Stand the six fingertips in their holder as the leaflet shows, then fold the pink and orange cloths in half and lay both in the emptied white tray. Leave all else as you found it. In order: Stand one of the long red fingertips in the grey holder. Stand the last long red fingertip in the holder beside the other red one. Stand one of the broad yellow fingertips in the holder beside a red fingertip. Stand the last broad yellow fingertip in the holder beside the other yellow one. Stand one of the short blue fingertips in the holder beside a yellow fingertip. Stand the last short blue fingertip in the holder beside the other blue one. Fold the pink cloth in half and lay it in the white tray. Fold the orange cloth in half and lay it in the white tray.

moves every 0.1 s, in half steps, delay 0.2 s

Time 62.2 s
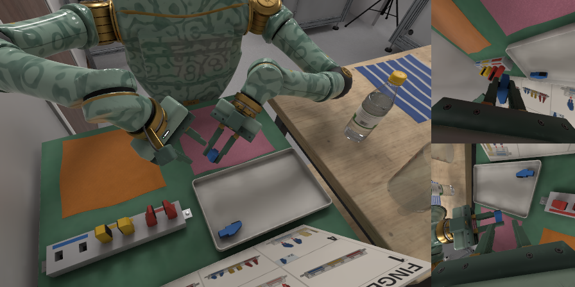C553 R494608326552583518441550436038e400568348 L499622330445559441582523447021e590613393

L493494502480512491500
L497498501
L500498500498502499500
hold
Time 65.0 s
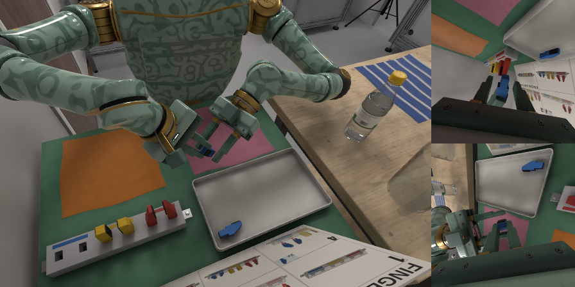C553 R498612329555581522442555440017e402571346 L497619331441550437573500432044e591616396

R442492460514538528500e493478508 L522498499532482517500
R422506449518556540500 L516512478551468525500
R411512443518568546500 L512520464561458531500
R408512440514574547500 L513524460565452532500
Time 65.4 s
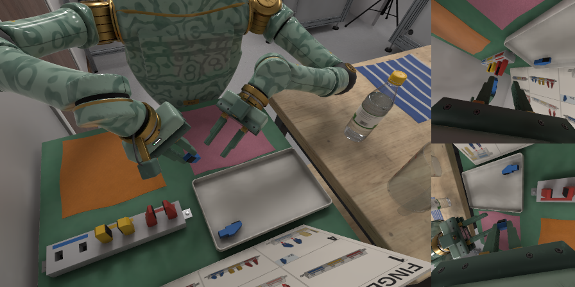C553 R488609322546587518423549460017e400567348 L502618332442555440579519442038e594613398

R406510439508576545500e505470510 L515524461566446530500
R404510439504578544500e505488504 L515524461565444528500
R404510439499580542500e510488501 L513522460563440525500
R407508437493580540500e513490500 L515522461562436523500
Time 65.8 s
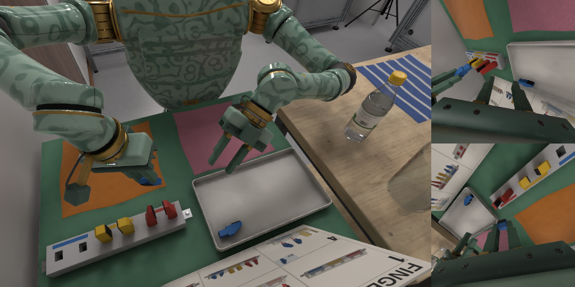C553 R468612309522597508403521514017e400560351 L505624323449570450583556493038e590609392

R406506439487580538500e512500496 L515522461559434520500
R406510439484580535500e510506495 L515522461557432519500
R411520443479574531500e506510494 L515524461556430515500
R423528451479564527500e505518491 L515522461555428512500
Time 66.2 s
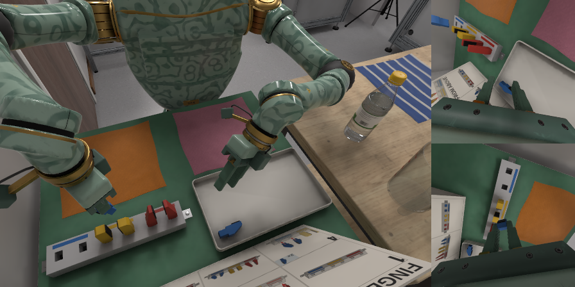C553 R447614295495600498426498568017e402559351 L508629314457582463560556557038e584603384

R447546468484544518500e502528488 L513522462552426509500
R472560482488524511500 L515522461549424504500
R488556492494510504500 L515520461546424501500
R496542499 L513518466540430499500
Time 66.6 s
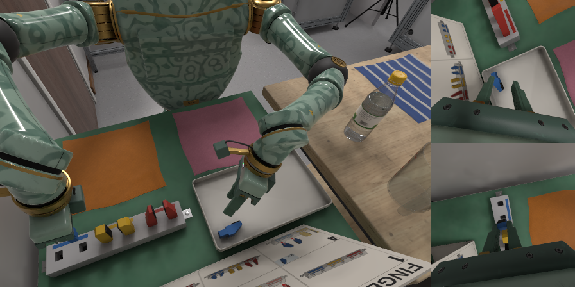C553 R434622286477597491460499592017e403563349 L512635305466592478512527595038e573596377

R499524502 L510514476528448497500
L507508485516466497500
L504502493507484498500
hold
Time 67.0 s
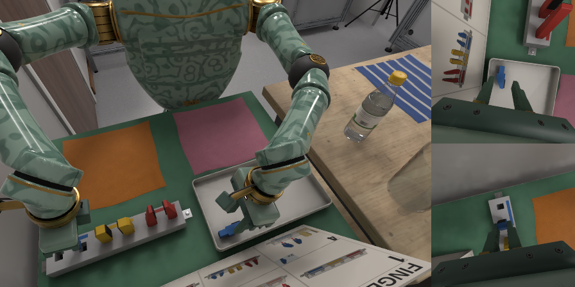C553 R432630285476597490462500593017e402567347 L515638298475596490467501595038e558591371

hold
hold
hold
hold
hold
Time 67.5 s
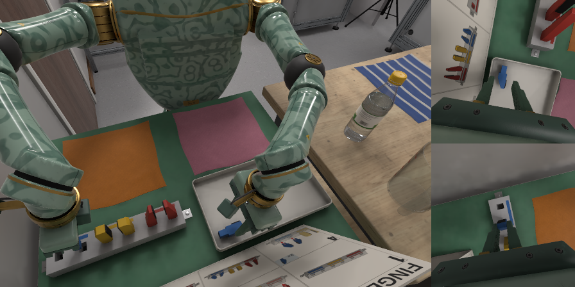C553 R432630285476597490462500593017e402567347 L515639297476597491463500593038e555590370

R504502501 L499500502500498500500
R506504502501500498500
R506510502 L499502504
R503518503 L497508503
R501522503 L494520500
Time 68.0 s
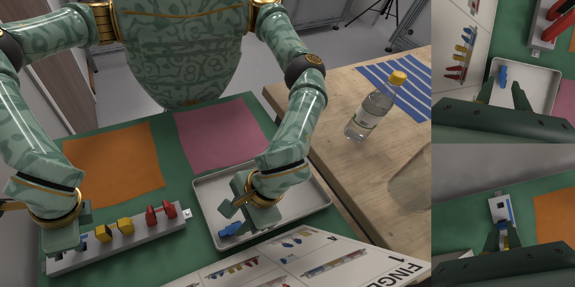C553 R433631285477597491462500593017e402567347 L515639297476597490463500593038e555590370

R499520502 L492534499
R500520500 L490542499
R500520500 L489540496
R499514502 L492532497
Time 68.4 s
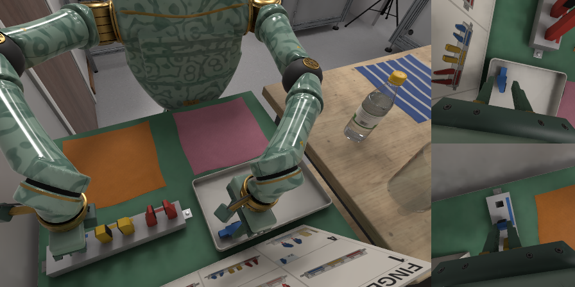C553 R434636285477597491462500593017e402570346 L514645297476597491463500593038e555593370

R499506502 L494520498
R499502502 L498508499
hold
hold
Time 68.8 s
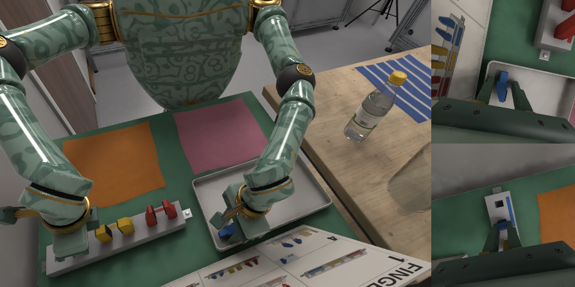C553 R434638285477597490462500593017e402571346 L512651297476597491463500593038e552597370

L500500500498500499462
hold
hold
hold
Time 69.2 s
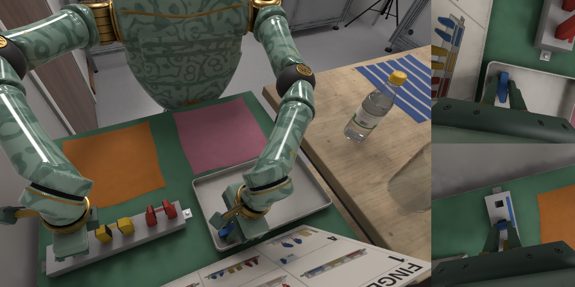C553 R434638285477597490462500593017e402571346 L512651297476597490463501593024e552597370

hold
hold
R499504502500502500521
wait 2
R500498500
R500492500 L501494503
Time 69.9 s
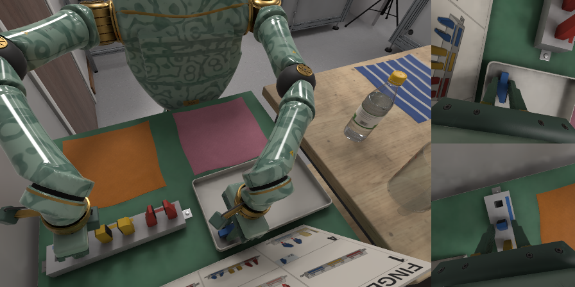C553 R434639285477597491463500593038e402571346 L512651297476597490463501593023e552597370

R499484502 L501486503
R501470503501496498500 L499470502502498501500
R503452503503492499500 L496450505502496501500
R511450510507476498500 L494442511505482504500
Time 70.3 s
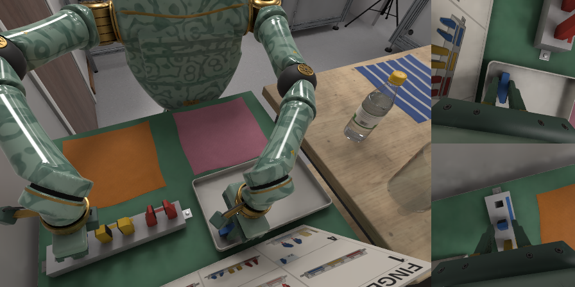C553 R434637285477597491463500593038e402571346 L512650297476597490463501593021e553596370

R523460518514454496500 L494452519513462513500e528472505
R532476525519434494500 L489464528519442519500
R539484530521418492500 L484472535526426523500
R542486533520412490500 L483476539532420525500
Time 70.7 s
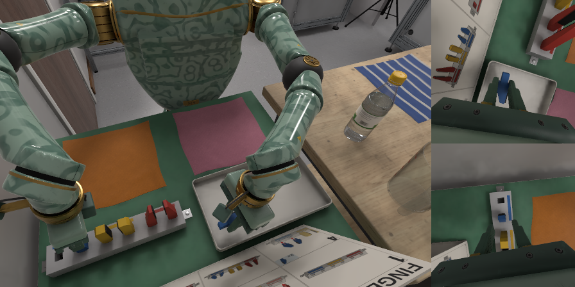C553 R436628287480598492445496584038e402567347 L511639299473596490449495586021e556591370

R541486535519410487500 L482476540537418527500
R541486535517410487500 L482476540540418526500
R542486533513410485500 L482476540542420525500
R542486533512410483500 L482476540544422525500e538476519
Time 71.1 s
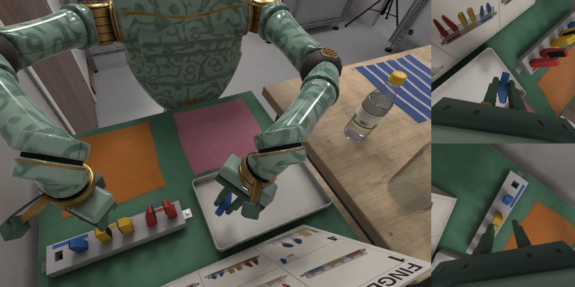C553 R445625294491600497406492532038e399570347 L508634306462592491414468540021e566588374

R542486533510410482500 L482476540547422524500
R540486532506408481500 L482476540549424523500
R542486533503408480500 L482476540553426524500
R542486533499410478500 L482476540555428525500
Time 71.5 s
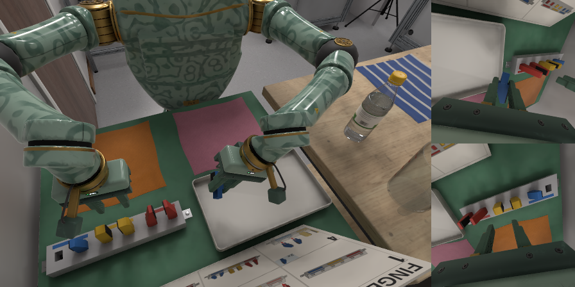C553 R454622301503600504407504464038e399574346 L504629315450586493418450472021e574583378

R541486535497412476500 L482476540556428523500
R541484535496412475500 L485476539558432521500
R540484532492410474500 L485478539561436520500e523492518
R542486533490412473500 L487480534553446518500
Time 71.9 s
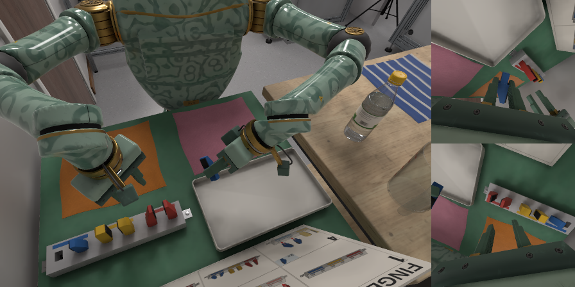C553 R463619308514599510453515413038e399579345 L500624323439579495458462417021e581579382

R542486533488412473500 L490484524538460513500
R542484533485412470500 L493490515523476508500
R542484533483414469500 L497494508511490504500
R542484533479416468500
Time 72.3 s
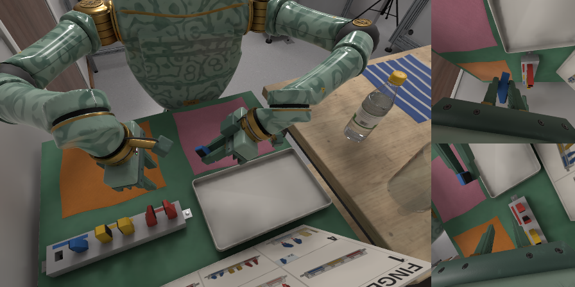C553 R472616315525596516521510403038e401586344 L497620330431572497500495400021e585576385

R544484533477418467500
R542484533476418465500
R542484533474418464500
R538486532472426465500
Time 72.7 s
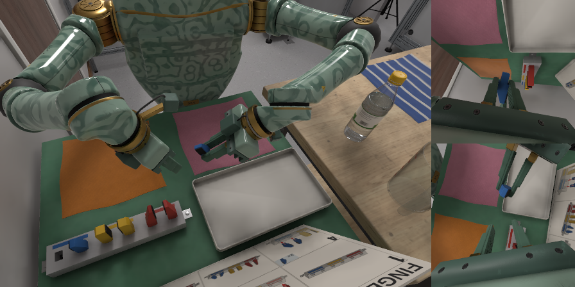C553 R481612322536591521575486435038e405594343 L497620331430571497504500400021e585576386

R533486528475436468500
R523490520480452477500e528532503
R513494511490474486500
R506496506496490494500
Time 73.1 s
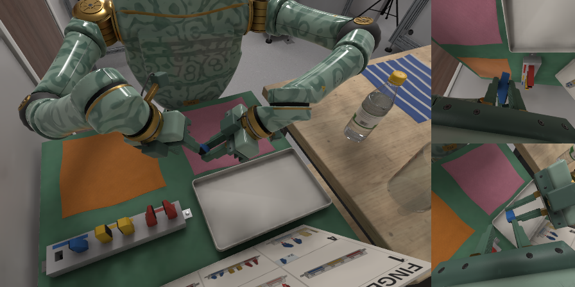C553 R490609328545585526589456490038e412602343 L497620331430571497504500400021e585576386

R501498503
hold
hold
hold
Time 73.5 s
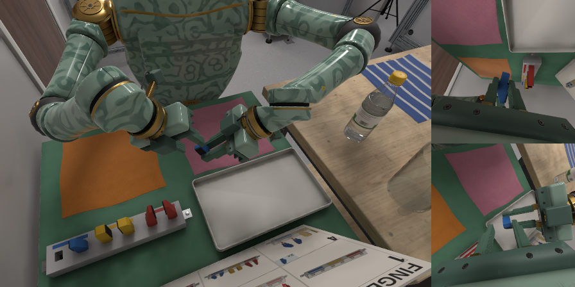C553 R492608330547584527587450503038e414605344 L497620331430571497504500400021e585576386

hold
R508502503498500499500
R515506505496502499500
R522514505494502500500
R524522504494502500500
R518518504496502501500
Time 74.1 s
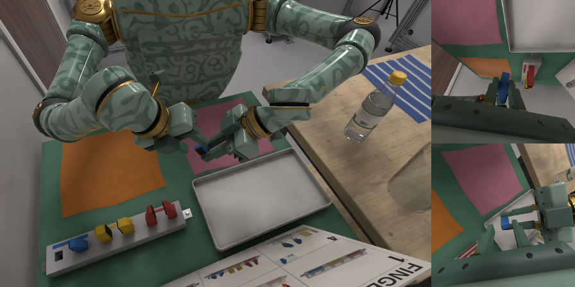C553 R494609330548584525587450503038e415606344 L497620331430571497504500400021e585576386

R508510503
R503506503
R503504503500500500462 L496496501
hold
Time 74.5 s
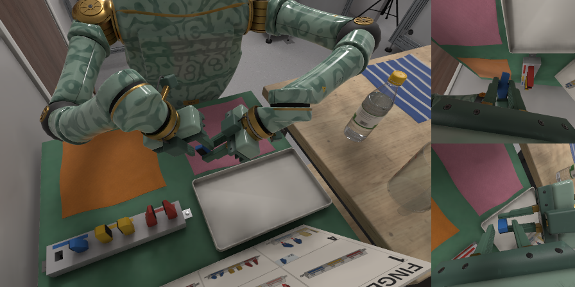C553 R497612330548585522587450504038e418608344 L497620331430571497504500400021e586576386

R501504503
hold
L495496503499500502523
hold
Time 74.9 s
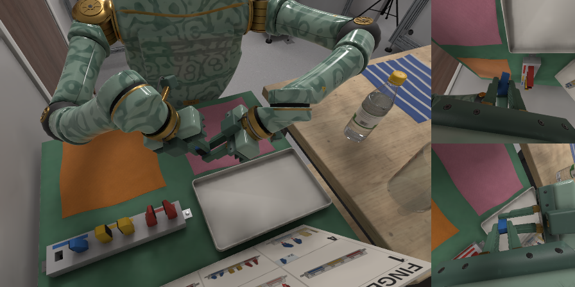C553 R497613330548585522587450504017e418609344 L497620331430571497504500400021e586576386

hold
hold
R497496501 L502498501
R494490500 L508492501
R489482501500502500500 L514486503498500499500
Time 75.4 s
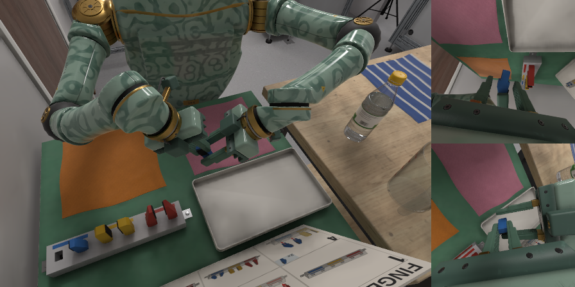C553 R497613331548585523587450504017e418609344 L497620331429571497504500400044e585576386

R482478498504512506500 L523478508495504496500
R471478492511524512500 L532476513489512494500
R462488481519544519500 L534488524475530487500
R456500473527564526500 L530504535458548480500
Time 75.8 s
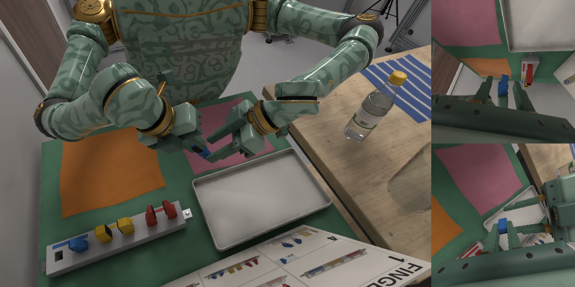C553 R494609330547586521588453497017e416606344 L501616332430572497502497400044e587575388

R450504467530576531500 L530514544451560475500
R448504466529580533500e466454501 L531516546449568475500
R448504466525584532500 L532518549452572473500
R450504467523584531500 L534518549454574472500
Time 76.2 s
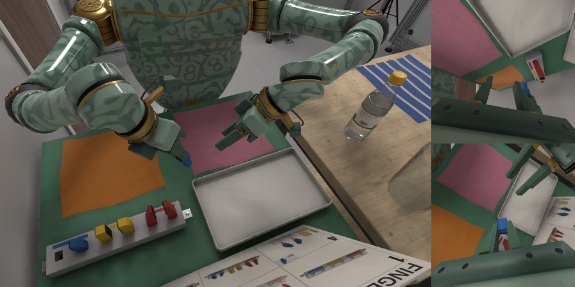C553 R484610323538591518581476446017e407596343 L508617339441580497463470412044e592574392

R448504466522586528500 L532516549456576473500
R448504466518586527500 L532516549461580472500
R449504464516588528500 L535516547467582472500
R448504466514588528500 L535516547471582473500
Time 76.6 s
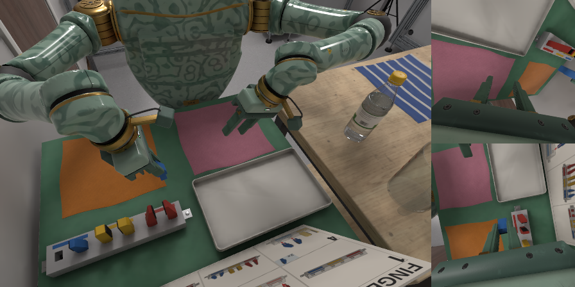C553 R473611316528595513533504406017e401586344 L515621350456590497418459461044e596576396

R448502466511588525500 L534516549473584474500
R450502467507590523500 L534516551477584473500
R450504467505590523500 L534514549482586473500
R448504466501590522500 L535514547486586472500
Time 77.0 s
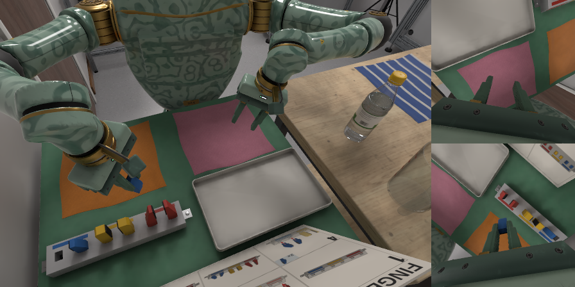C553 R462612308516598508465514407017e398577346 L523624360474596498407475527044e599578399

R448502466500590519500 L533514547492586474500
R448502466498590518500 L529512546496580475500
R448502466494592517500 L524510535498562480500
R448504466492592516500 L517506525500542487500
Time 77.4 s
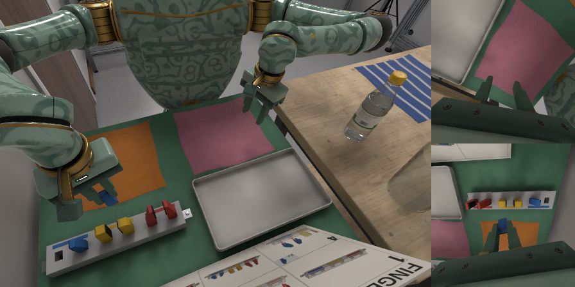C553 R450613300505600503413506452017e396570348 L530627370492600499440496580044e601579401

R448504466489590515500 L508502513500520494500
R451502465487590515500 L501500504501506498500
R451502465483590513500
R450502467481590513500
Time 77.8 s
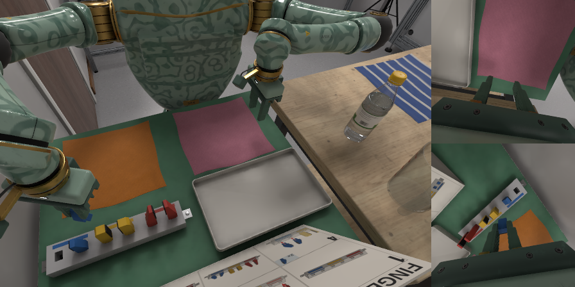C553 R439614292493600497402493519017e397566349 L533629374499600499463501593044e601579402

R450504467480588510500
R453512470479582508500
R462530475479566508500
R474548483484546505500
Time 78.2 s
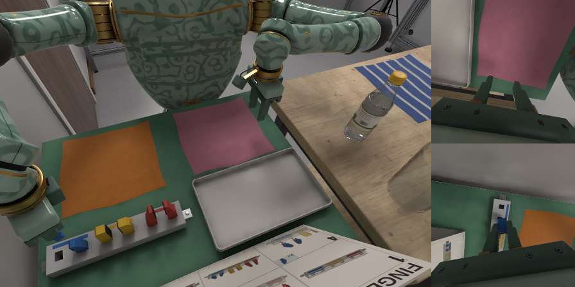C553 R428616284482598493437494577017e399563349 L533629374500600500464500593044e601579401

R485556493493524502500
R494554498
R499538502498500499500
R499518502
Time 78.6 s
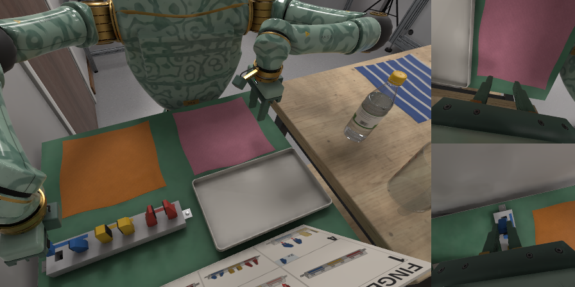C553 R423626281476597491463500593017e400566348 L533629374500600500463500593044e601579401

R501506503
hold
hold
hold
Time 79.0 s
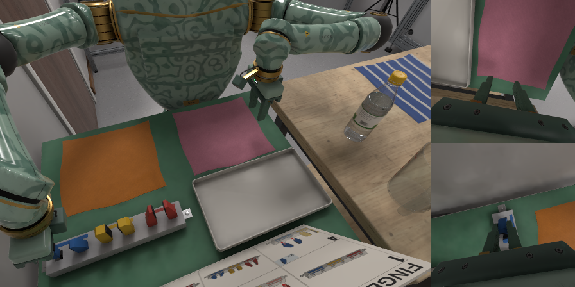C553 R423630281476597490462501593017e399569348 L533629374500600500463500593044e601579401

hold
R498500499501500498500
R498504499501500496500
R500512500
R499518502
R499520502
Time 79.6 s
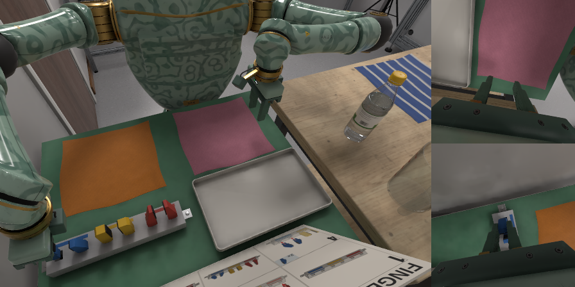C553 R423631281478597490462501593017e398569348 L533629374500600500463500593044e601579401

R499520502
R500520500
R500518500
R499512502
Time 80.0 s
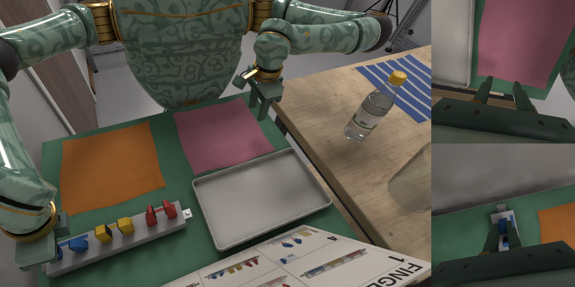C553 R423635281478597490462501593017e398571347 L533629374500600500463500593044e601579401

hold
hold
R499504502502500501521
hold
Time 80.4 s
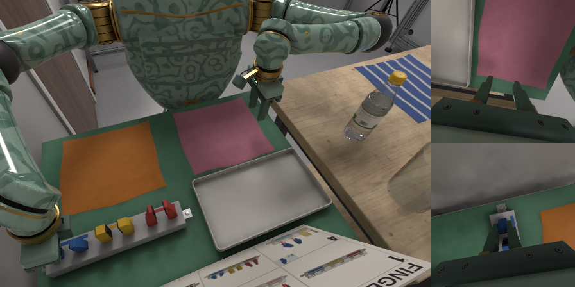C553 R423638281478597490462501593017e398573347 L533629374500600500463500593044e601579401

hold
hold
R500492500 L498504506
R500486500 L496512513
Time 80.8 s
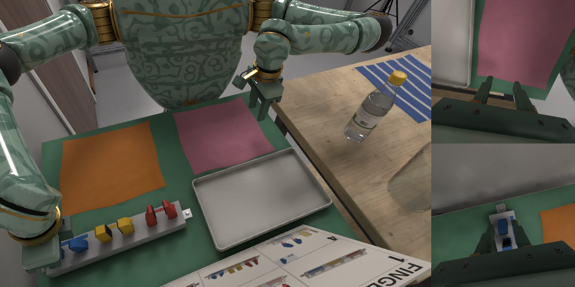C553 R423639281478597491462500593038e398573347 L533629374500600500463500593044e601579401

R501470503 L491524527
R501446503 L486542542501500498500
R504432506501496498500 L484542543
R513432513503488499500 L488528530
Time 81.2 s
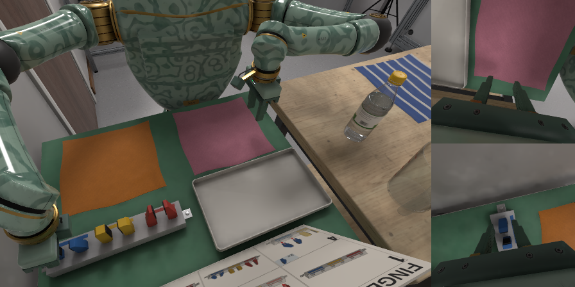C553 R423635281478597491462500593038e398571347 L532632377500600500464500593044e601581401

R531446533508470501506 L495514515
R559468562515446501500
R580482583518426502500
R591490595521414501500 L499498502
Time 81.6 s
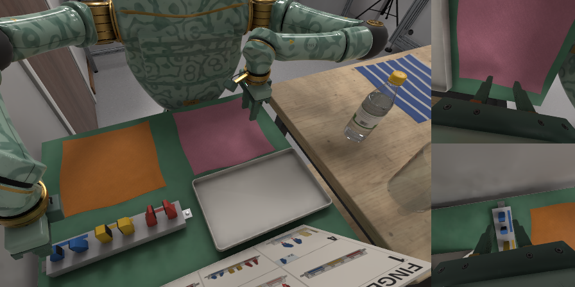C553 R427622284479597491452498587044e398565349 L530638383500600500464500593044e601584400

R591494600521408501500
R591498602519406500500
R587502600520406498500
R584506597520408498500
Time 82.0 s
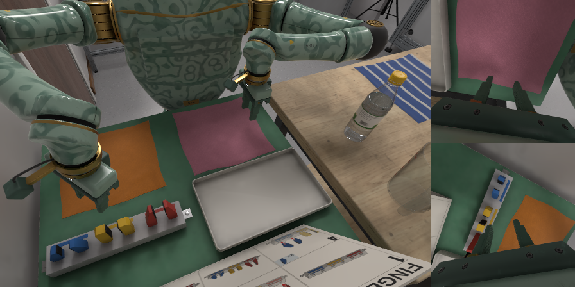C553 R445619304483598492410488542044e396562351 L530638384500600500463500593044e601584400

R578512595518406497500
R574518594516406497500
R570522593514406496500
R565526591514406496500
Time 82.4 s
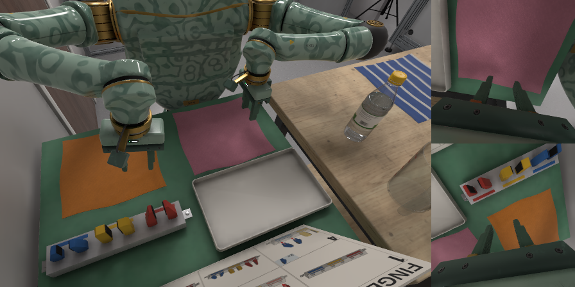C553 R463620325488599494405487472044e400564349 L530638384500600500464500593044e601584400

R559532589512406496500
R555536588510406495500
R554538585510406495500e546562482
R550542584508406494500e551570485
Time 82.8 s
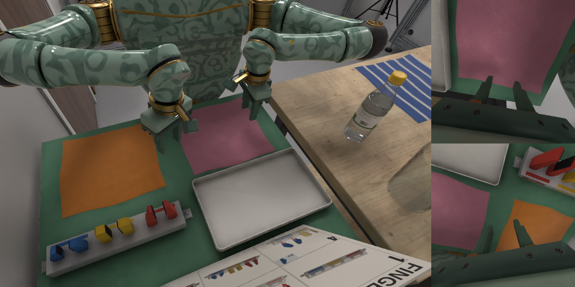C553 R477626344493600496447493416044e408571345 L530638384500600500464500593044e601584400

R542540575506414494500e549566491
R534534564504430495500e544558496
R523524546503452497500
R511512523501476496500
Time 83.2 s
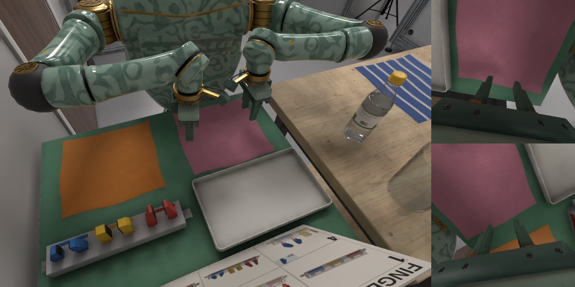C553 R488635362498600499513499401044e419584342 L530638384500600500464500593044e601584400

R504504508501492498500
R499500502
hold
R500498500500500500500
